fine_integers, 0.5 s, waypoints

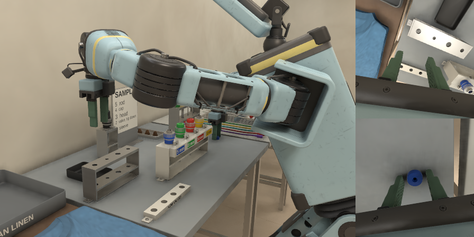R 369 -399 15, 0 1 -100, -16 -99 -1, 42. L 556 307 246, 0 0 -100, 1 -100 0, 44. Base. Camera 42 1107 501, 32 -91 -26, -94 -33 2
36903,-39886,1465,-31262,2487,20,4194,55644,30699,24648,-31391,-142,16,4419,0,0,0

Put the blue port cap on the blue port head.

36902,-39849,2628,-31265,2482,17,2331,55646,30704,24633,-31391,-144,21,4419,-13,-10,0
